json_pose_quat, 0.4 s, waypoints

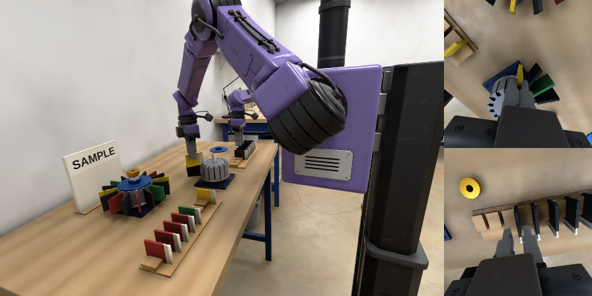R 450 -306 944, 1 0 -100, 14 -99 0, 19. L 499 9 977, 0 0 -100, 80 -60 0, 5. Base. Camera 13 627 1231, 48 -83 -29, -88 -48 -7
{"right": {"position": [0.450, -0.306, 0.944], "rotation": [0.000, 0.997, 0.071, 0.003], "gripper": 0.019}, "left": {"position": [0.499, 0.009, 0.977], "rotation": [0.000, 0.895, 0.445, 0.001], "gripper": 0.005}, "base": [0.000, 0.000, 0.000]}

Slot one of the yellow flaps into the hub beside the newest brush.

{"right": {"position": [0.450, -0.306, 0.936], "rotation": [-0.001, 0.997, 0.073, 0.002]}, "left": {"position": [0.499, 0.010, 0.972], "rotation": [-0.003, 0.897, 0.442, -0.001], "gripper": 0.000}}
